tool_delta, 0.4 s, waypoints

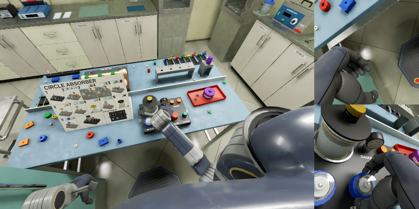R 33 664 342, 0 100 1, 29 0 96, 48, tips 14 15 124, 24 78 125, 6 78 125, -10 43 56, -22 42 51. L -279 645 -30, 15 88 -44, 28 -47 -84, 40, tips 15 -19 124, 21 -75 125, 4 -74 126, -12 -75 122, -27 -77 109. Base. Head -18 56. Camera 738, 0 83 55, 100 0 0

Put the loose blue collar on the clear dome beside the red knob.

R500500501500500590485t501507500i499496500m500496500r500499500l501500501 L500500500500500500501t500501500i500501500m500500500r500500500l500500500 B500500500
